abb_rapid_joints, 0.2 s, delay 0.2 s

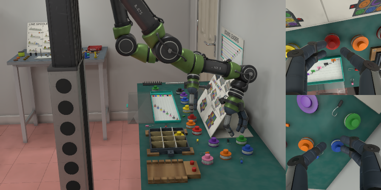R joints -9 28 48 -15 -105 -21, 572 -169 86, 13 2 -99, 85 52 12, 28, tips 0 -23 146, 12 22 147, -12 22 146. L joints 0 1 80 38 -93 73, 443 152 68, 0 0 -100, -26 -96 0, 28, tips 0 23 146, 12 -22 147, -12 -22 147. Torso joints 814. Base. Camera 172 -1568 721, 2 95 -32, 100 -3 -3
T_ROB_R: MoveAbsJ [-9.2,27.5,47.6,-14.7,-105.0,-21.2], vmax, fine, tool0;
T_ROB_R: g_MoveTo 28.2;
T_ROB_R: Set_thumb [0.0,-23.2,145.8];
T_ROB_R: Set_index [11.5,22.1,147.0];
T_ROB_R: Set_middle [-11.5,22.1,146.4];
T_ROB_L: MoveAbsJ [-0.1,1.5,79.7,38.4,-92.7,72.7], vmax, fine, tool0;
T_ROB_L: g_MoveTo 27.9;
T_ROB_L: Set_thumb [0.0,23.0,145.6];
T_ROB_L: Set_index [11.5,-22.3,147.0];
T_ROB_L: Set_middle [-11.5,-21.8,146.9];
Set_torso [814.2];
Set_base [0.0,0.0,0.0];

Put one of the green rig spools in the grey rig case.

T_ROB_R: MoveAbsJ [-13.0,25.8,49.0,-29.6,-94.0,-48.5], vmax, fine, tool0;
T_ROB_R: Set_thumb [0.0,-23.6,145.7];
T_ROB_R: Set_index [11.5,22.2,146.9];
T_ROB_R: Set_middle [-11.5,22.2,146.4];
T_ROB_L: g_MoveTo 27.6;
T_ROB_L: Set_thumb [0.0,22.7,145.6];
T_ROB_L: Set_index [11.5,-22.4,146.9];
T_ROB_L: Set_middle [-11.5,-22.0,146.9];
Set_base [0.0,0.1,0.0];
